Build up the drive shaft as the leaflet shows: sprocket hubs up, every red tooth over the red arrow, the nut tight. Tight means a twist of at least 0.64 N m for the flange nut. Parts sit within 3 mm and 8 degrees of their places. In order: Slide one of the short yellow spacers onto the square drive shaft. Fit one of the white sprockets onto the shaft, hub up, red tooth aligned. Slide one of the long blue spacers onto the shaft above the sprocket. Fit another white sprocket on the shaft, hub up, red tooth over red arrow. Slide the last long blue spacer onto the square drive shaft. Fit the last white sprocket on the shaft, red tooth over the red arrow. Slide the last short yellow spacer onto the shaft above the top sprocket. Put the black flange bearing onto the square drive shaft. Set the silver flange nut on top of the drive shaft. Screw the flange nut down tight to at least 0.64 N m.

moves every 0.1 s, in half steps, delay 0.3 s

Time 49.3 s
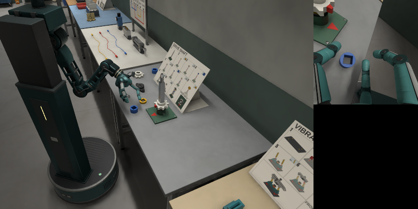C538 R461686500528557423408492461053t500432652i524514653m492504652e381697542

R500548498
R500550500
R500546500
R500536500
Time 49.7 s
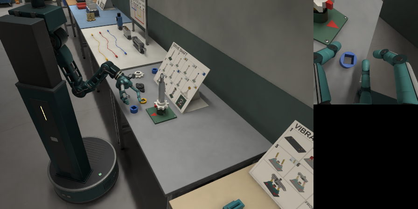C538 R462689500528557423408492461053t500432652i524514653m492504652e379697543

R500524500
R500512500
hold
hold
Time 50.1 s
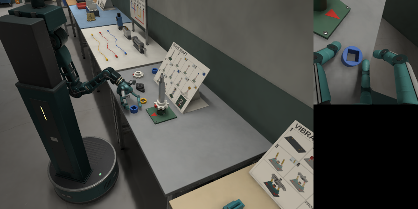C538 R462699499527557423408492461053t500432652i524514653m492504652e373698543

hold
Rt500518500
hold
Rt500513500
Rt500507500
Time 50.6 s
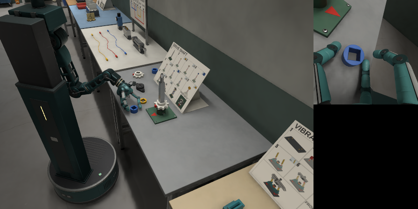C538 R462701499527557423408492461053t500432652i524514653m492504652e372698543

Rt500510500m502499500
Rt500513499m503498500
Rt500514498m505497499
Rt500515498m507496497
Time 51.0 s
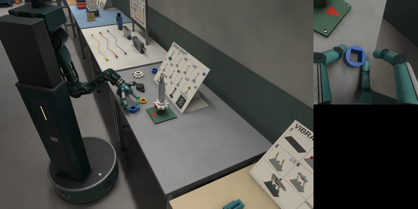C538 R462701499528557423408492461044t500447653i524514653m491505653e372698543

Rt500515497m509495495
hold
hold
R500490500
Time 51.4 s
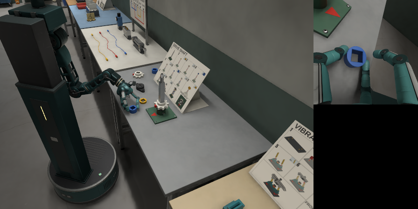C538 R462701499528557423408492461043t500449653i524514653m490506654e372698543

R500476500
R502452500
R504432499498502500500
R514414499498506500500
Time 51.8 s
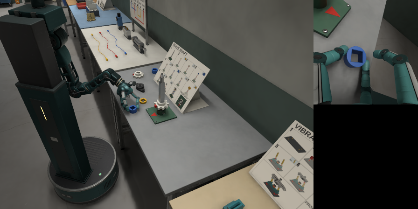C538 R462701499527557423408492461043t500449652i524514653m491505654e372698543

R528404497498510502500
R540400497498512502500
R548398497499512504500
R550398497499510504500
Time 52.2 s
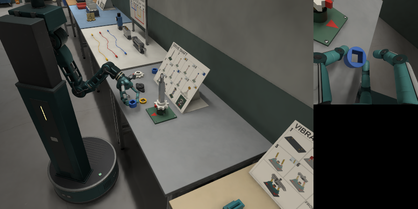C538 R463688499526557422408491463043t500450652i524514653m490506654e382697542

R548398497500510502500
R548398497500508500500
R549398499498508502500
R548398497498508502500
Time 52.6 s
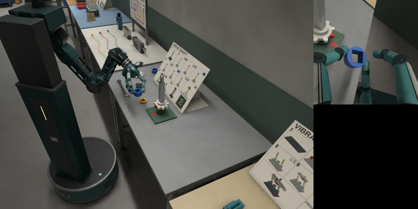C538 R472666498518557420405488470043t500450652i524514653m490506654e407686542

R550400497498508502500
R558404495500508502500
R566414496500508502500
R578440492498508502500
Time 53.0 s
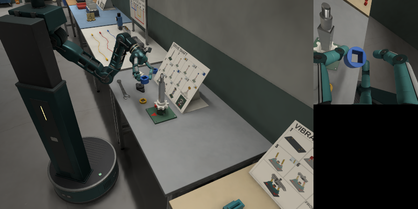C538 R481648498513557419404487476043t500450652i524514653m490506654e427668542

R579472489498508502500
R558514493498506502500
R528542497500504500500
R508548501500502500500
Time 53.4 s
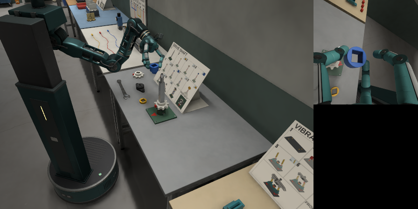C538 R493629497506557418403485482043t500450652i524514653m490506654e440648542

R500534500
R498518500
hold
hold
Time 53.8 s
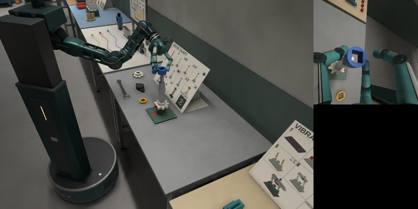C538 R503633496501557418402483487043t500450652i524514653m490506654e441646542

R500500500
R500502500
R500512500500502500500
R502522502500504500500
R502528502500506500500
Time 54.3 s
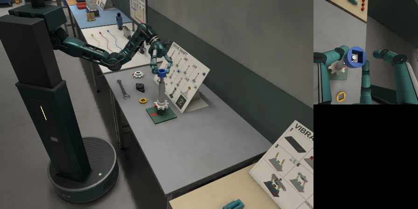C538 R503635496501556417402483487043t500450652i524514653m490506654e440648542

R502530502
R500530500
R500526500500502500500
R500520500
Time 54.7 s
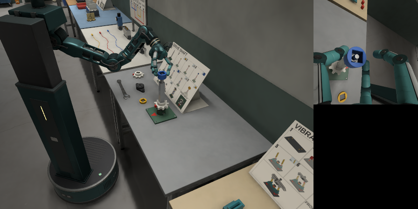C538 R504639496499557418402483490043t500450652i524514653m490506654e439649543

R500520500
R498522500
R498526500
R500542500
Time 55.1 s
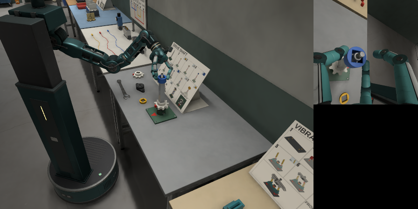C538 R504645496498556417402483491043t500450652i524514653m490506654e438652543

R500560500
R500572500
R500576500
R500576500
